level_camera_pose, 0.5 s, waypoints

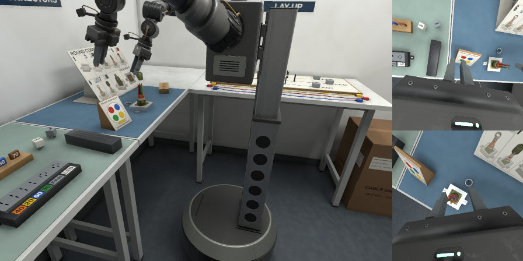R -296 256 1132, -41 89 -20, -46 -1 89, 50. L -344 157 849, -38 91 15, 36 0 93, 13. Base. Camera 1292, 1 45 89, 100 -1 0
R426564533459589480454499589050 L414539462462591515536500593013 B500500500

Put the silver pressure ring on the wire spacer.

R413590538471591471429500571052
